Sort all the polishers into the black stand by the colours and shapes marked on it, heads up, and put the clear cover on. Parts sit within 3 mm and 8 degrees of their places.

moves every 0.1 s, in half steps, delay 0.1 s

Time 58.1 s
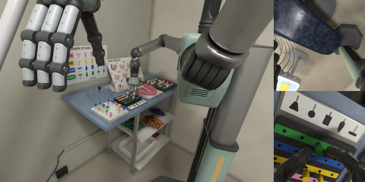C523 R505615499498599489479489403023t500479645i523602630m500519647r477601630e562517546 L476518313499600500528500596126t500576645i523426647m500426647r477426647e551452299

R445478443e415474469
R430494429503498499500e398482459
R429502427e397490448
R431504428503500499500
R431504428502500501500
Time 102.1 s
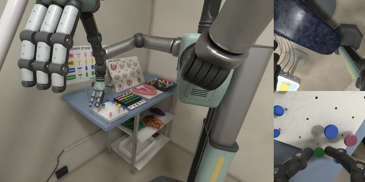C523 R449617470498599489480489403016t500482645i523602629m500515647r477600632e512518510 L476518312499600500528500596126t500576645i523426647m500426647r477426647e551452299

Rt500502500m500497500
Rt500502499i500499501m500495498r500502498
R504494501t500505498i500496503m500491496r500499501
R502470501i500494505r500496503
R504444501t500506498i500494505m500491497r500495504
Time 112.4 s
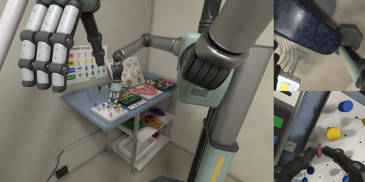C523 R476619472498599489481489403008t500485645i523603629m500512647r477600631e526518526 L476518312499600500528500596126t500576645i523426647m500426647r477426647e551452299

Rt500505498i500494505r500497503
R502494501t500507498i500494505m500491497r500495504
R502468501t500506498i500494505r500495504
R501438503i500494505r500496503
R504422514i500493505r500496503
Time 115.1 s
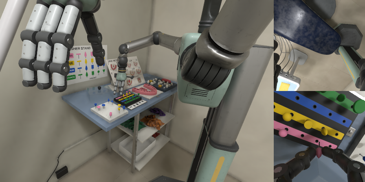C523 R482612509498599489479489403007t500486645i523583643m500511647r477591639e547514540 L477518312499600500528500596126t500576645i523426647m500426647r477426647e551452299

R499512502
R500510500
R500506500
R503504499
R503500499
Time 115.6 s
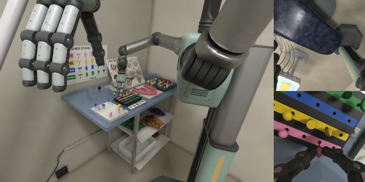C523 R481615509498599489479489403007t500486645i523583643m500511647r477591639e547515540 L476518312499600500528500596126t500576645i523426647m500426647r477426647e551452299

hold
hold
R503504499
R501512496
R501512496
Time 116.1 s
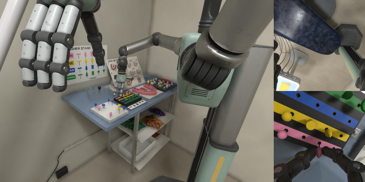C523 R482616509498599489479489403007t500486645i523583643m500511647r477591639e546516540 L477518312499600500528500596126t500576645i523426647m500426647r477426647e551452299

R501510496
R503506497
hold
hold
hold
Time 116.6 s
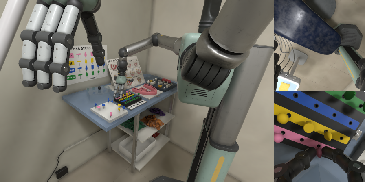C523 R482618509498599489479489403007t500486645i523583643m500511647r477591639e546517540 L476518312499600500528500596126t500576645i523426647m500426647r477426647e551452299

Rt500504499i500499500m500493498
Rt500501499m500498499
Rt500499500i500501500m500501500
Ri500501500
Rt500499500
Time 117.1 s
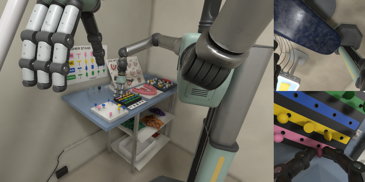C523 R482618509498599489479489403009t500485645i523584642m500513647r477591639e546517540 L477518312499600500528500596126t500576645i523426647m500426647r477426647e551452299

Rt500499500m500501500
Rt500496500m500503500
Rt500494500i500506496m500506500r500504497
Rt500495500i500512492r500507495
Rt500498500i500513491
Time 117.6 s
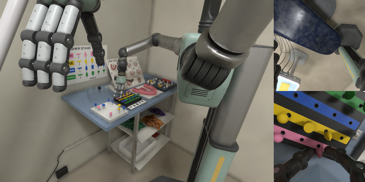C523 R482618509498599489479489403017t500481645i523586641m500516647r477593637e546517540 L476518312499600500528500596126t500576645i523426647m500426647r477426647e551452299

Ri500512491r500506495
Ri500509493
R502494501
R501472498r500504497
R497452491
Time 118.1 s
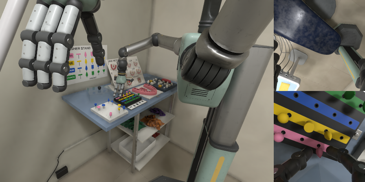C523 R482617509498599489479489403021t500480645i523602630m500519647r477598634e546517540 L476518312499600500528500596126t500576645i523426647m500426647r477426647e551452299

R486458464r500504496
R475476433e452484472
R467492418500498500500r500502498
R463500413
R465506418
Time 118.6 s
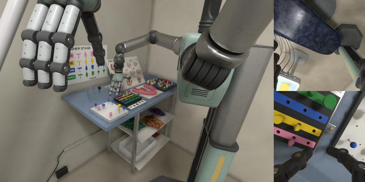C523 R475610494498599489480489403021t500480645i523602630m500519647r477602629e539512536 L476518312499600500528500596126t500576645i523426647m500426647r477426647e551452299

R471504426
R478502443500498500500
R487502462
R493500481
hold
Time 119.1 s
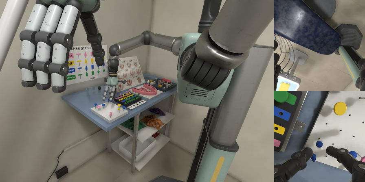C523 R469611479498599490480490402021t500480645i523602630m500519647r477602629e526514526 L476518312499600500528500596126t500576645i523426647m500426647r477426647e551452299

hold
R504498501
hold
hold
R502516501t500498500m500501500e495504496
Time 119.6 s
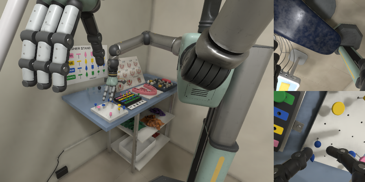C523 R469611478498599490480489403021t500480645i523602630m500519647r477602629e526514526 L476518312499600500528500596126t500576645i523426647m500426647r477426647e551452299

R502532501e493512496
R503534499
R504524501
R502512501
hold
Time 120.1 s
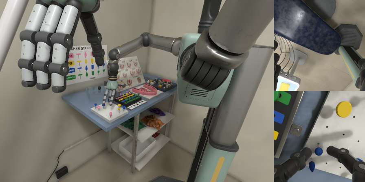C523 R469618478498599490480489403024t500478645i523602630m500520647r477602629e525517525 L476518312499600500528500596126t500576645i523426647m500426647r477426647e551452299

hold
hold
Rt500502500m500497500
Rt500505500m500494500
Rt500505500
Rt500505500m500494500
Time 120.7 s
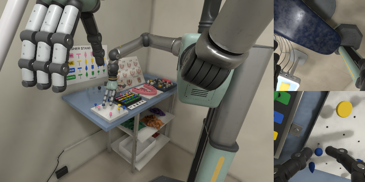C523 R469618478498599490480489403018t500480645i523602630m500516647r477602629e525517525 L476518312499600500528500596126t500576645i523426647m500426647r477426647e551452299

Rt500505500m500493499
Rt500505500m500494499
Rt500502499m500497498
Rt500504498i500498502m500492497r500497503
R502494501t500505497i500494505m500490496r500494505
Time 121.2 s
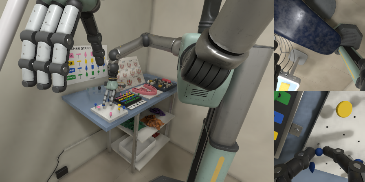C523 R469618478498599490480489403011t500484645i523602630m500513647r477602629e525517525 L476518312499600500528500596126t500576645i523426647m500426647r477426647e551452299

R502468501t500506498r500494505
R503440503i500494505r500494505
R512420510i500494505r500494505
R527420519i500493505r500493505
R550444541i500496503r500495504e554468536
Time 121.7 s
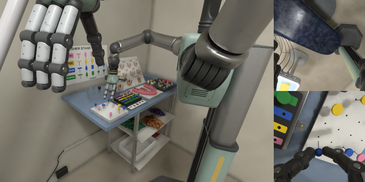C523 R470605480498599490481489402009t500484645i523594636m500511647r477594636e527512527 L476518312499600500528500596126t500576645i523426647m500426647r477426647e551452299

R573476561500502500500e575482549
R584492571i500498501r500498501e589500556
R588496572i500499500r500500499e593510551
R588498572i500499500r500500499e599512546
R585502569i500497502m500492497r500497502
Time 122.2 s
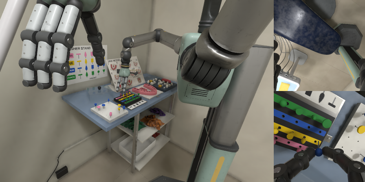C523 R490600496497599490480489403009t500484645i523589639m500511647r477589639e549509540 L477518313499600500528500596126t500576645i523426647m500426647r477426647e551452299

R577518562501502498500i500495503r500493504
R560536549
R535546528r500497502
R512544508i500498501r500498501
R503528499
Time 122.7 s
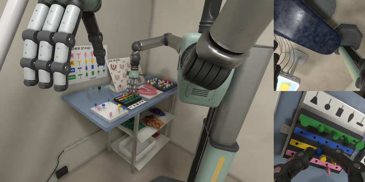C523 R505609509498599490479489403009t500484645i523585642m500511647r477584643e569516547 L477518313499600500528500596126t500576645i523426647m500426647r477426647e551452299

hold
Ri500498501
hold
R502498501
hold
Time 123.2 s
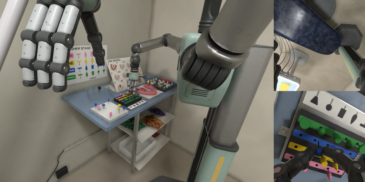C523 R505610509498599490479490403009t500484645i523583643m500511647r477582643e568516547 L477518312499600500528500596126t500576645i523426647m500426647r477426647e551452299

R501504503
R503510509
R505514512
R500512506
R499510502
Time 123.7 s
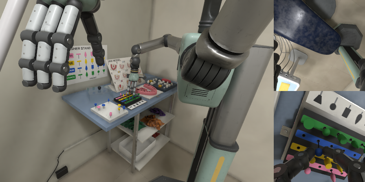C523 R505613511498599490479489403009t500484645i523583643m500511647r477582643e569517548 L476518313499600500528500596126t500576645i523426647m500426647r477426647e551452299

R501508498
R501506498
hold
hold
hold
R503504499
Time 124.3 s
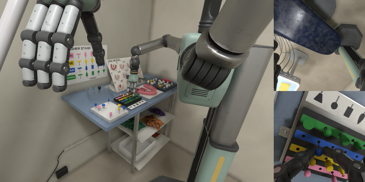C523 R505614511498599490479490403009t500484645i523583643m500511647r477582643e568518547 L477518313499600500528500596126t500576645i523426647m500426647r477426647e551452299

R503512499
R503514499
R503510499
hold
hold
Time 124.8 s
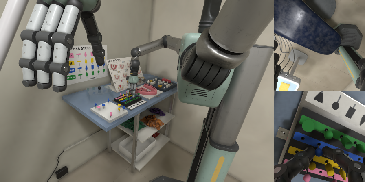C523 R505617511498599490479490403009t500485645i523583643m500512647r477582643e567519547 L476518313499600500528500596126t500576645i523426647m500426647r477426647e551452299

R503500499
hold
Rt500504498m500494498
Rt500501499m500498499
Rt500499500m500501500
hold
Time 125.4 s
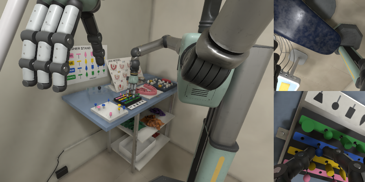C523 R505617511498599490479490403010t500485645i523583643m500512647r477582643e567519547 L476518313499600500528500596126t500576645i523426647m500426647r477426647e551452299

Rt500499500
Rt500498500m500501500
Rt500496500m500503500
Rt500494500i500507496m500507499r500507496
Rt500496500i500513492m500505499r500513492
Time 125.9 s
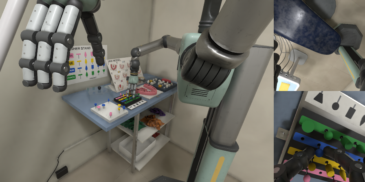C523 R505617511498599490479490403014t500482645i523583643m500514647r477582643e567519547 L476518313499600500528500596126t500576645i523426647m500426647r477426647e551452299

Rt500498500i500513491r500513491
R501494498i500512491m500501500r500513491
R498468493i500509493r500509493e500482500
R492442481r500506495e494472498
R477452447i500503497r500502498e459474489
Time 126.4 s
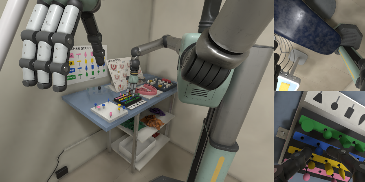C523 R504615510498599490479489403022t500479645i523599632m500519646r477600631e568518547 L476518313499600500528500596126t500576645i523426647m500426647r477426647e551452299

R463480413i500501499r500504497e423480480
R455498398500498500500r500504496e405486470
R450502394
R454504395r500501499
R455502398
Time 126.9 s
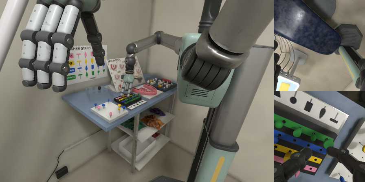C523 R495609489498599490479490403023t500479645i523602629m500519646r477602630e548513541 L476518312499600500528500596126t500576645i523426647m500426647r477426647e551452299

R457500396e406498439
R457502396e407498429
R454502395e414500427
R454502399
R456502400500498500500
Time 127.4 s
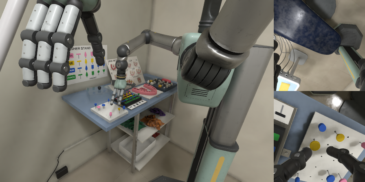C523 R482610461498599490479490403023t500479645i523602629m500519646r477603629e523512523 L477518312499600500528500596126t500576645i523426647m500426647r477426647e551452299

R458500407
R469502425
R480500450
R491498476
R497498495
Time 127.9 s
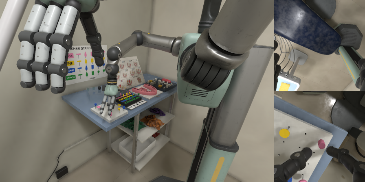C523 R472611438499600490480490402023t500479645i523602629m500519646r477602629e509515505 L476518312499600500528500596126t500576645i523426647m500426647r477426647e551452299

hold
hold
hold
hold
hold
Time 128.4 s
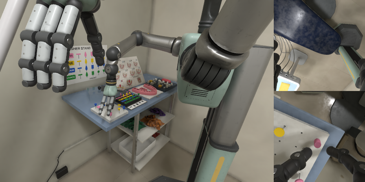C523 R472611438498599490480490403023t500479645i523602629m500519646r477602629e508515504 L476518312499600500528500596126t500576645i523426647m500426647r477426647e551452299

R506500502
hold
R503498503
hold
hold
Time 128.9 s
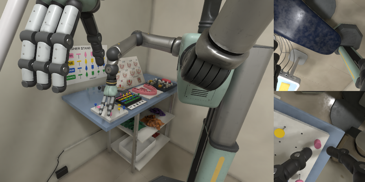C523 R472611438498599490480490403023t500479645i523602629m500519646r477602629e509515504 L476518312499600500528500596126t500576645i523426647m500426647r477426647e551452299

R502516501m500501500e497506497
R501534503e496516499
R503536503e496520499
R502524501499500502500e497514497
R502512501
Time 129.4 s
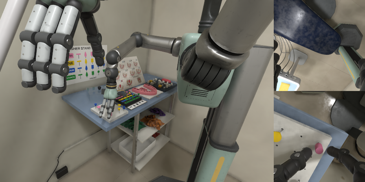C523 R472616438498599490480490403023t500479645i523602629m500520646r477602629e508518503 L476518312499600500528500596126t500576645i523426647m500426647r477426647e551452299

R504504501
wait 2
Rt500502500m500499500
Rt500505500m500496500
hold
Rt500505500m500496500
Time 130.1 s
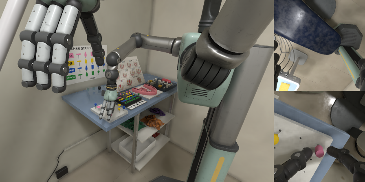C523 R472618438498599490480489403021t500480645i523602629m500519646r477602629e508518503 L476518312499600500528500596126t500576645i523426647m500426647r477426647e551452299

Rt500505500m500496500
Rt500505500m500496500
Rt500505500m500496500
Rt500501499m500498499
Rt500504498i500497503m500493497r500496503
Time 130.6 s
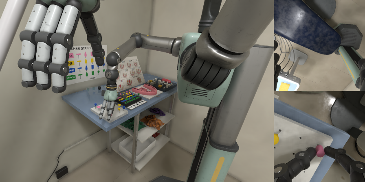C523 R472618438498599490480489403011t500486645i523602629m500515647r477602629e508518503 L476518312499600500528500596126t500576645i523426647m500426647r477426647e551452299

Ri500494505m500491497r500494505
R502494501t500505498i500494505r500494505
R502470501i500494505r500494505
R503442503t500505498i500494505r500494505
R505426512i500493505r500493505
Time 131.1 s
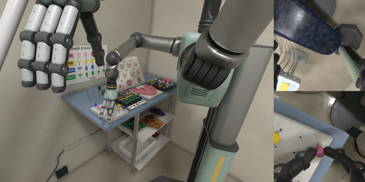C523 R472615438497599490480489403009t500486645i523597634m500514646r477596634e508517504 L476518312499600500528500596126t500576645i523426647m500426647r477426647e551452299

R507422525i500496503r500493504
R513442557500498500500
R521470584i500498501r500496503e548474559
R527488601499498497500i500499500r500494503
R525496605501496498500
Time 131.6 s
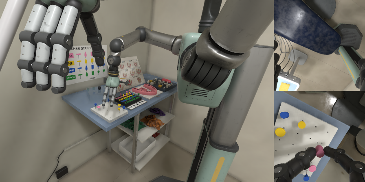C523 R475600452497599490481489402009t500486645i523590639m500514646r477588641e520507518 L476518312499600500528500596126t500576645i523426647m500426647r477426647e551452299

R524500604500496500500i500497502r500499500
R525500605i500495503r500499500
R527498601500498500500
R526498603500496500500e565498546
R525500605
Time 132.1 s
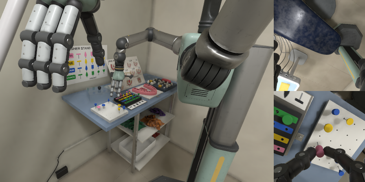C523 R480600477498599489484489402009t500486645i523586641m500514646r477582643e534508531 L476518312499600500528500596126t500576645i523426647m500426647r477426647e551452299

R525500605502498501500i500498501
R526500603503496499500
R523502600
R521520586500498500500
R517538566e527514513
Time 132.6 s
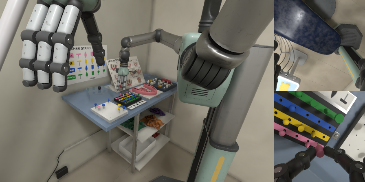C523 R486600504499599489487489401009t500486645i523584643m500514646r477582643e551509541 L477518312499600500528500596126t500576645i523426647m500426647r477426647e551452299

R512546535
R503540509
R503524499
hold
hold
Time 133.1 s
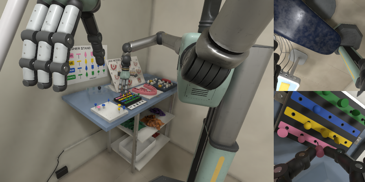C523 R488610514499599489487489401009t500486645i523583643m500514646r477582643e554513543 L476518313499600500528500596126t500576645i523426647m500426647r477426647e551452299

hold
R503504505
R501512509
R500514506
R497512501
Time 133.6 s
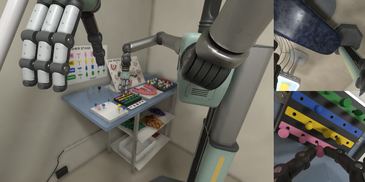C523 R488612515499599489487489401009t500486645i523583643m500514646r477582643e554514543 L477518313499600500528500596126t500576645i523426647m500426647r477426647e551452299

R498510499
R501506498
R503502499
hold
hold
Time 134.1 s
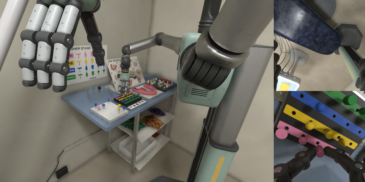C523 R488614515498599489487489401009t500486645i523583643m500514646r477582643e554515543 L476518312499600500528500596126t500576645i523426647m500426647r477426647e551452299

R502506501
R502512501
R500512500
R500510500
hold
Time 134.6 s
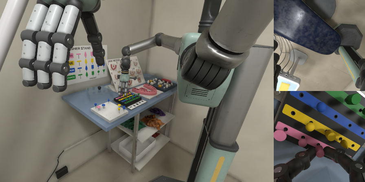C523 R487616515499599489487489401009t500486645i523583643m500514646r477582643e553516543 L476518313499600500528500596126t500576645i523426647m500426647r477426647e551452299

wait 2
Rt500504499i500499500m500494498
Rt500501499m500498499
Rt500499500i500501500m500501500
Ri500501500
Rt500499500m500501500
Rt500499500m500501500
Rt500497500m500503500
Rt500495500i500506496m500504500r500507496
Rt500495500i500512492r500512493
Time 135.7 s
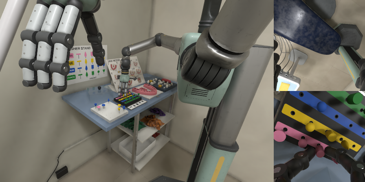C523 R488617515498599489487489401014t500484645i523584643m500516647r477582643e553516543 L476518313499600500528500596126t500576645i523426647m500426647r477426647e551452299

Ri500513491r500513492
Ri500512491r500511493
Ri500508493r500509494
R501494498t500499500i500506495r500507494
R500470494
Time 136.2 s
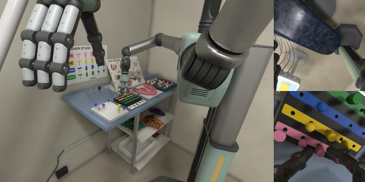C523 R488617515498599489487489401022t500479645i523599632m500520647r477598633e553516543 L476518313499600500528500596126t500576645i523426647m500426647r477426647e551452299

R500448485r500503498
R499456451502502501500
R493480416503502499500e456486480
R490496398503504499500e438488470
R489502396503504499500
